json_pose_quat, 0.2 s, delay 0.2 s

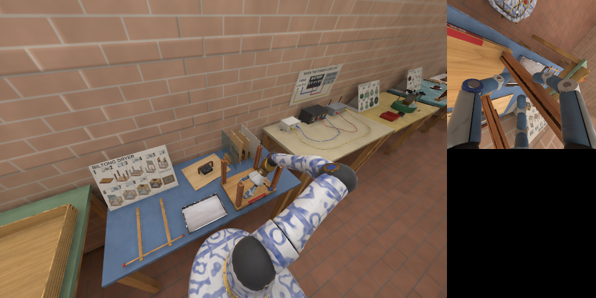R 366 -206 874, 0 64 -77, 0 77 64, 45, tips 0 -31 147, 26 15 146, -27 15 146. Base. Camera 14 112 1617, 66 -35 -67, -47 -88 0
{"arm": {"position": [0.366, -0.206, 0.874], "rotation": [0.000, -0.002, 0.941, 0.338], "gripper": 0.045, "thumb": [0.000, -0.031, 0.147], "index": [0.026, 0.015, 0.146], "middle": [-0.027, 0.015, 0.146]}, "base": [0.000, 0.000, 0.000]}

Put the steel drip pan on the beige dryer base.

{"arm": {"position": [0.356, -0.244, 0.920], "rotation": [0.001, -0.005, 0.941, 0.337], "gripper": 0.038, "thumb": [0.000, -0.025, 0.147], "index": [0.022, 0.012, 0.146], "middle": [-0.022, 0.013, 0.146]}}
